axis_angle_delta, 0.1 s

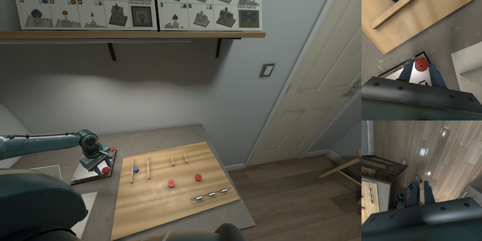R 286 -467 281, 0 -1 -100, -50 -86 1, 12. L 316 502 46, -1 0 -100, -99 14 1, 41. Base. Camera 112 29 591, 77 27 -58, 33 -94 0

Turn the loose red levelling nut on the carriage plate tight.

right position: 0.0 0.0 0.0
left position: -0.1 0.0 0.0; rotation: 0.00 0.00 1.00 24.5
base: 0.0 0.0 0.0
